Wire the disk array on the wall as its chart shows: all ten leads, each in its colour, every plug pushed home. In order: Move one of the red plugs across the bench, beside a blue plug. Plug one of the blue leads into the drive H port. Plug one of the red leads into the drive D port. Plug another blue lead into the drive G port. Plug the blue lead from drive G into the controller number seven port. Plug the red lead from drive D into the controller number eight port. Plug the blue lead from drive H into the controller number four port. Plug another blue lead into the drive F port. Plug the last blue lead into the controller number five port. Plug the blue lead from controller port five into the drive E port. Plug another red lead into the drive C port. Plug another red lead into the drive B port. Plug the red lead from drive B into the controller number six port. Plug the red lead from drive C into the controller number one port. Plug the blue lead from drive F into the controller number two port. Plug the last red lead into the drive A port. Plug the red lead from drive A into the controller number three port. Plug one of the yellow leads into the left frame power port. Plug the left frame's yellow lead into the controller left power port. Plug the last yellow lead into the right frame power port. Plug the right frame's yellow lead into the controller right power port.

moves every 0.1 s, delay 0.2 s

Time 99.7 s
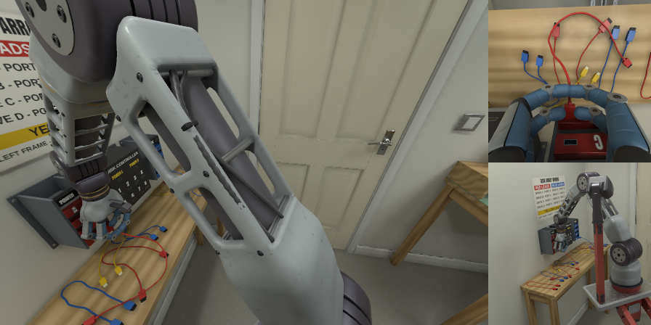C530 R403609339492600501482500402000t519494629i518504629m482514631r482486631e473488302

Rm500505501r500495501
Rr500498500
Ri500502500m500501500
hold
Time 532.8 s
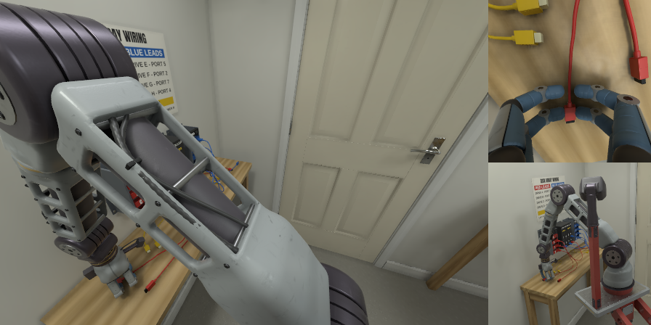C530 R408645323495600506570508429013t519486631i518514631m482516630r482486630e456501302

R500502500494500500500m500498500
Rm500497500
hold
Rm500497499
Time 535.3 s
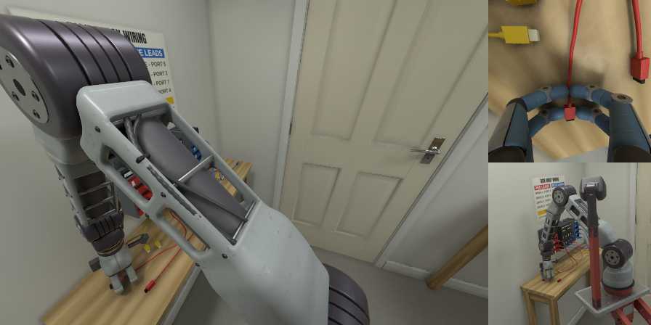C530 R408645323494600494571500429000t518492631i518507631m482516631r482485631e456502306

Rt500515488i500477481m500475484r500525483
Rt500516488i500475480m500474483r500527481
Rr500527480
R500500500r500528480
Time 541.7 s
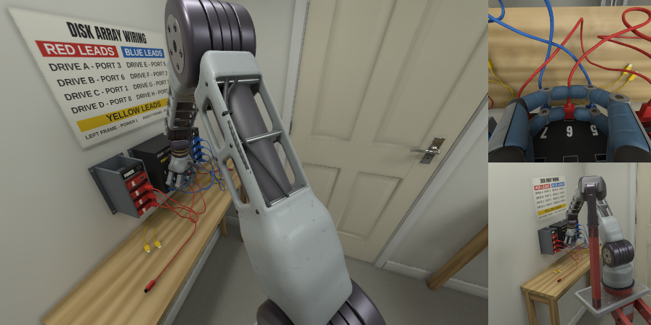C530 R439609395488599500467496406000t518493629i518505629m482513629r482485631e489493330

R492501503
R491501503
R492501503
hold
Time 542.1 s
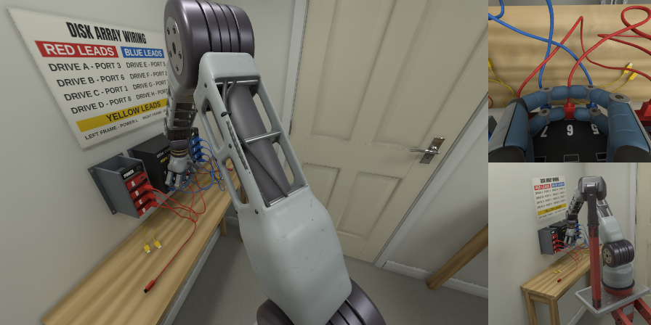C530 R438609395488599500467496406000t518493629i518505629m482513629r482485631e488494330

R496501501r500528479
R498501500
hold
hold
R500500500500500500500
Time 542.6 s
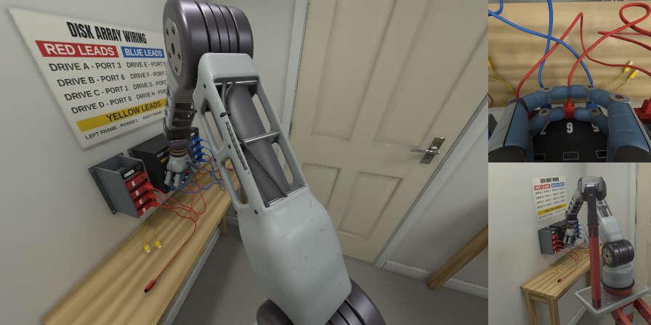C530 R437609395488599501467497406000t518494629i518505629m482513629r482485631e488494330

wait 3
R500500500
hold
hold
Rm500475482
hold
Rt501510492i500482487m500480487r500523484
Rt501500498i500497496m500492495r500511493
Rt500492502i500509501m500502501r500500499
Rt500491502i500511501m500504501r500498499
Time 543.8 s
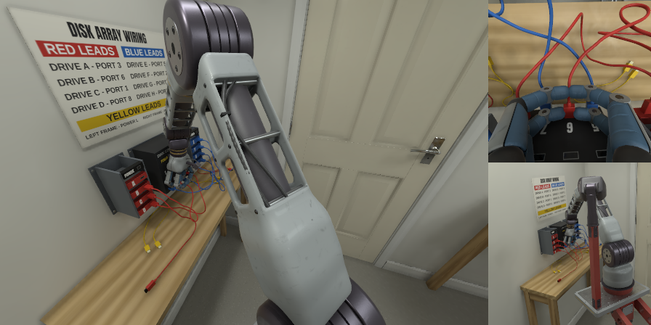C530 R437609395488599501467497406000t519492629i518506629m482513630r482485631e488494330

Rt500491502i500512502
Rt500496501i500507501m500503501
Rt500499500i500502500m500503501r500499500
Rt500501500i500499500
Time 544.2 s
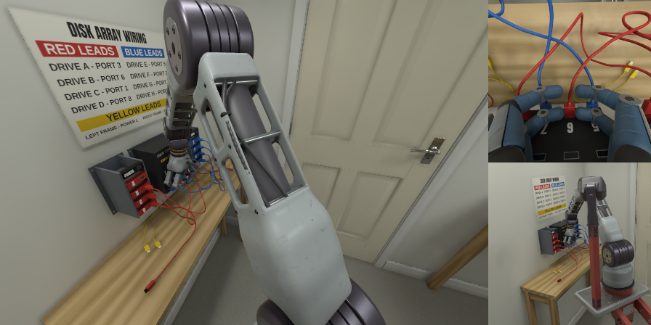C530 R437609395488599501467497406019t519483631i518518631m482516630r482484630e488494330

hold
R499500500
R500497499
R501494499500500499500m500502501
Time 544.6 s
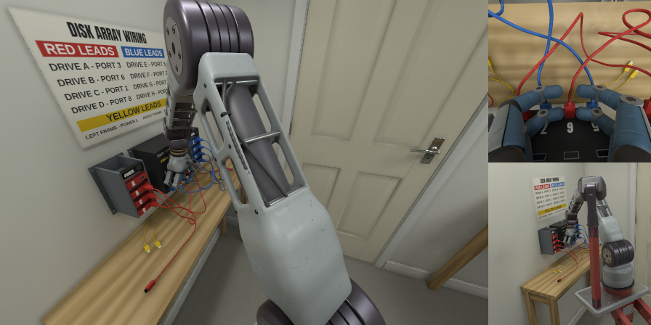C530 R437609395488599500467496406017t519484631i518517630m482517630r482483630e488494330

R503490499m500500501
R504489499m500499500
R505490499
R504494499
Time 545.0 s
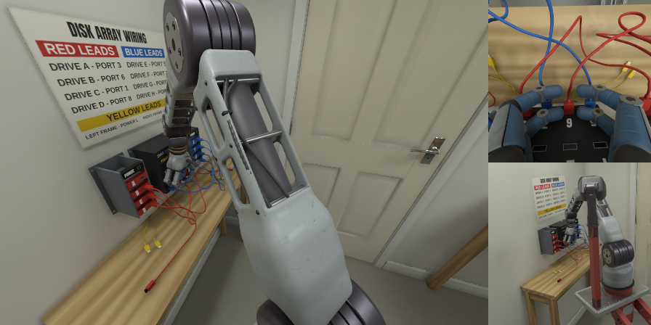C530 R438605395489599501467497406017t519484631i518517630m482518631r482483630e489492328

R502497499
Rm500499500
Rr500501500
hold
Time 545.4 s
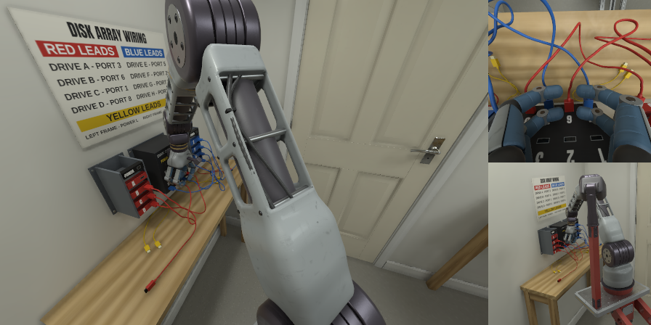C530 R439604394489599500467497406017t519484631i518517630m482517631r482484630e490491327

hold
R504495498t500498500i500501500m500501500r500499500
R508489494500498499500
R516481485500496498500t500499500
R521476476500493497500r500499500
R526471465501490497500
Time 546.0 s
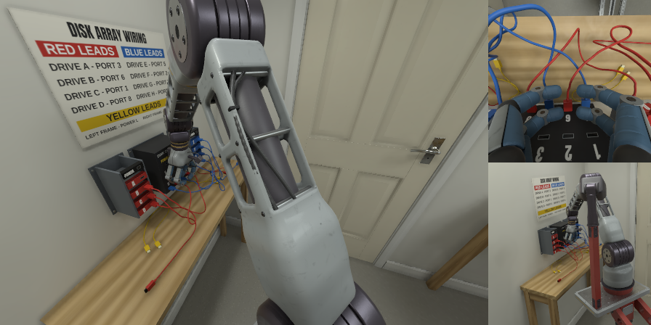C530 R443600391490600500469497405020t519482631i518518631m482517631r482483630e493488324

R527473457501487496500
R524478450500485495500
R517486448500483494500
R507496445500481494500
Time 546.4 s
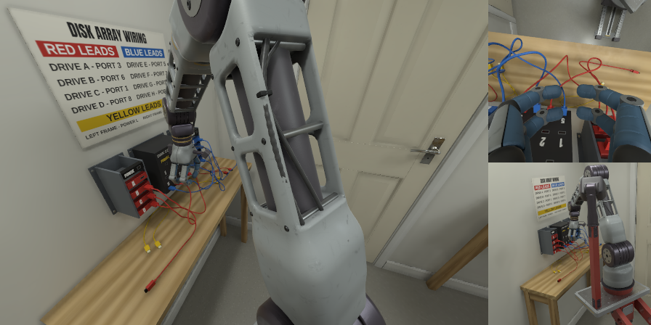C530 R453589375495600500486500401020t519482631i518518631m482517631r482482630e502478308

R500504444500480493500
R493513444500479492500
R489518446500478492500
R483525450501479493500
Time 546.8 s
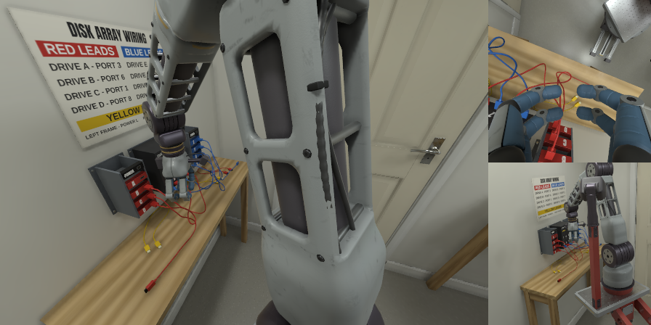C530 R454590352505600501514501401020t519482631i518518631m482517631r482482630e505473295

R479530454501480493500
R475536458502481494500
R473540461502481494500
R472541462503481494500
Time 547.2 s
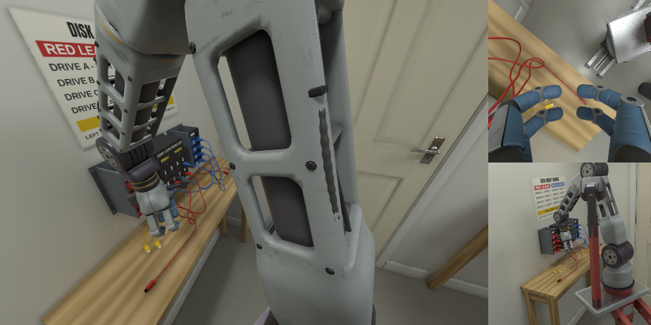C530 R446602333514599507542500409020t519482631i518518631m482517631r482482630e496475292

R472542462503481495500
R472543464504482496500
R471545468504483496500
R473543474503485497500
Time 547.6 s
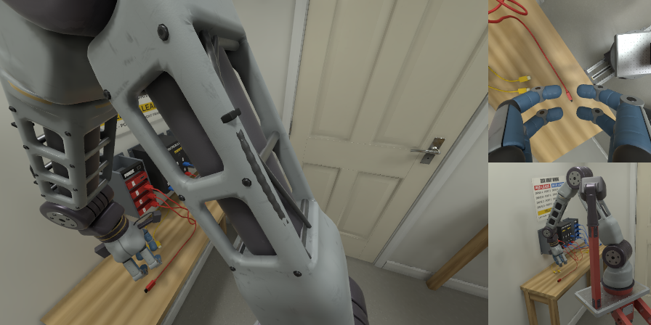C530 R435619318519597516565500424020t519482631i518518631m482517631r482482630e476483290

R477538479502487498500
R484528486501491499500
R490518492501494500500
R495508497
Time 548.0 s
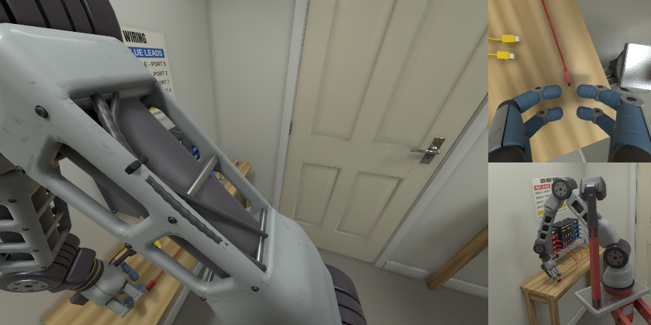C530 R425635309520595523578499437020t519482631i518518631m482517631r482482630e460493285

hold
hold
hold
hold
R504502505499498500500
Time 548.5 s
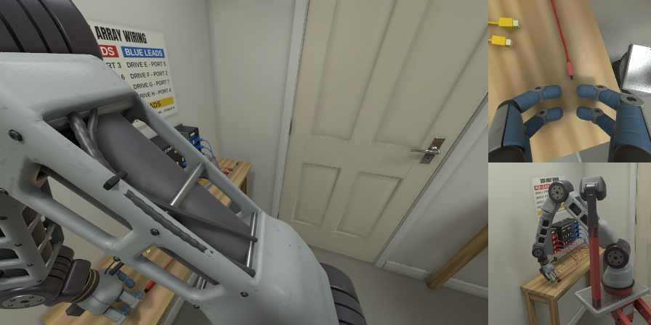C530 R424637308519595524579500439020t519482631i518518631m482517631r482482630e458495285

R509504512498496501500
R517507521497492502500
R521509527497490502500
R520511526497491502500
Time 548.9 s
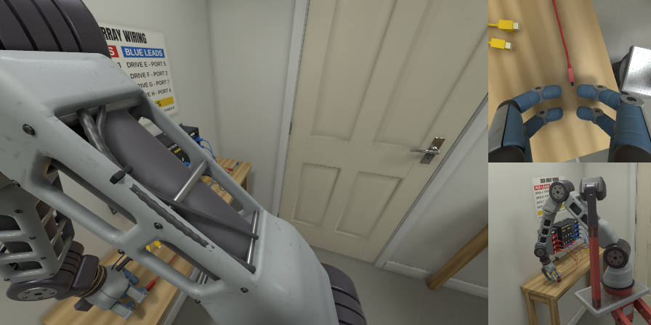C530 R427639313516596523583500444020t519482631i518518631m482517631r482482630e459494288

R514511520498494502500
R508509511499496501500
R504506506
R501503502
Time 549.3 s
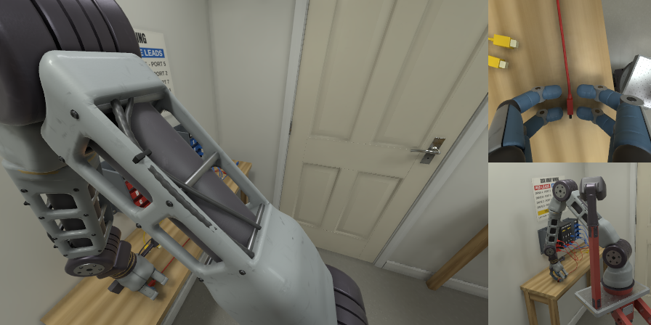C530 R433643321511597521588500453020t519482631i518518631m482517631r482482630e461495296

R500501501
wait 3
Rt500502500i500498500m500498500r500502500
Rt500505500i500495500m500495500r500505500
Rt500505500m500495500
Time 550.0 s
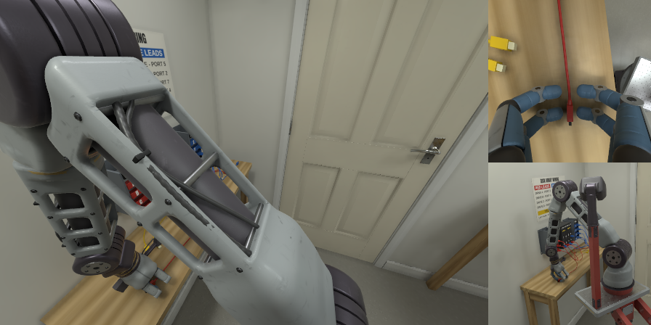C530 R434644322511597521588500453019t519482631i518518631m482517631r482482630e460495296

Rt500504500i500495500m500495500r500505500
Rt500503500i500495500m500494500r500505500
Rt500503500i500495500m500495500r500505500
Rt500503500i500495500m500499499r500500499
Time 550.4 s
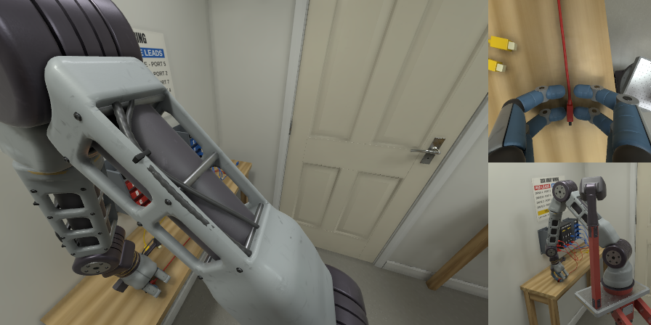C530 R434644322511597521588500453008t519488631i518512631m482512631r482488631e460495296

Rt500504500i500495500m500500499r500499500
Rt500504500i500496500
Rt500504500i500497500
R500500500500501500500t500501499i500497498m500496498r500504498
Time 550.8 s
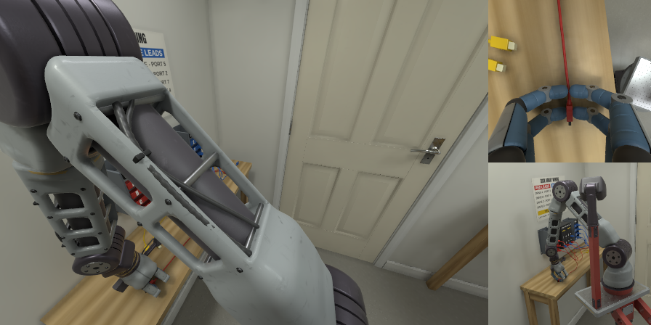C530 R434644322511597521588500453000t519492631i518507631m482511631r482488631e460495296

R497497500500503500500t500500498
R492494500500505500500t500501498i500495497m500495498r500505498
R484491499499510501500i500496498
R477491499498516501500t500502499
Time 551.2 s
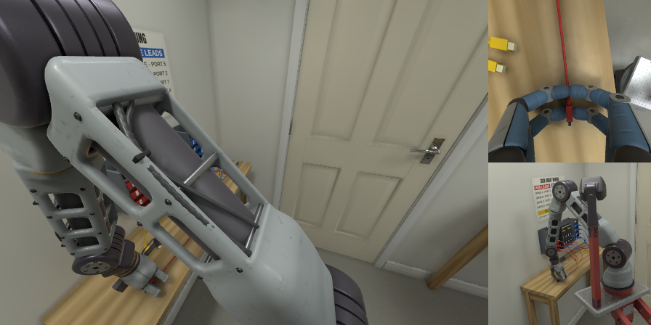C530 R433643322512597521587500451000t519492630i518506630m482510631r482489630e460495296

R473495499497520502500
R471502499496520504500
R476507499495517505500
R483510500495512505500
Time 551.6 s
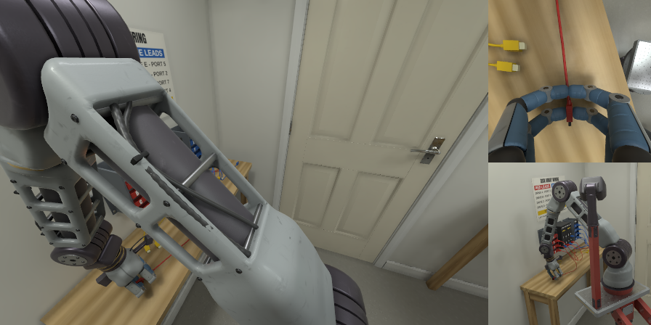C530 R423640321514598515573500432000t519492630i518505630m482510631r482489631e458497297

R491509500497506503500
R496507500499502502500
hold
hold
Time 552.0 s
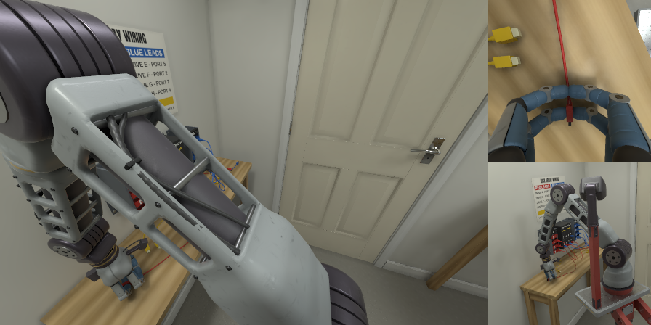C530 R417644321511599508563500422000t519492630i518505630m482510631r482489631e455500299

Rt500508495i500488492m500486492r500513492
Rt500515490i500479484m500477484r500522485
Rt500517487i500475479m500473479r500526480
Ri500476480m500474479
